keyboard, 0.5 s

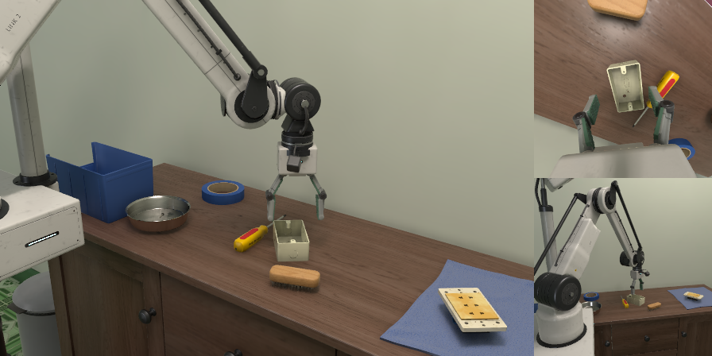R 64 493 1084, 0 100 -1, -100 0 -6, 89. Base. Camera 576, 0 35 94, 100 -1 0

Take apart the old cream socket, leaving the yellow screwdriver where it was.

> a2 f4 w2
